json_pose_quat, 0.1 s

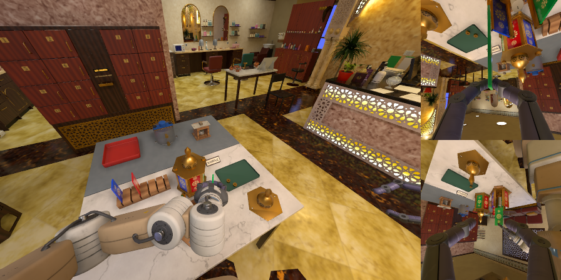R 221 -543 378, 38 72 -57, -88 47 0, 50, tips 0 -34 146, 0 33 146. L 383 -69 336, 78 -18 -60, 22 97 0, 0, tips 0 8 145, 0 -7 146. Base. Camera 98 -18 766, 77 -12 -63, -15 -99 0
{"right": {"position": [0.221, -0.543, 0.378], "rotation": [0.396, -0.458, 0.759, 0.238], "gripper": 0.050, "thumb": [0.000, -0.034, 0.146], "index": [0.000, 0.033, 0.146]}, "left": {"position": [0.383, -0.069, 0.336], "rotation": [0.443, 0.101, 0.890, -0.051], "gripper": 0.000, "thumb": [0.000, 0.008, 0.145], "index": [0.000, -0.007, 0.146]}, "base": [0.000, 0.000, 0.000]}

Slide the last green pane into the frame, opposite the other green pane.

{"right": {"thumb": [0.000, -0.033, 0.145], "index": [0.000, 0.034, 0.145]}, "left": {"position": [0.385, -0.069, 0.326], "rotation": [0.439, 0.104, 0.891, -0.054], "thumb": [0.000, -0.015, 0.132], "index": [0.000, 0.028, 0.122]}}
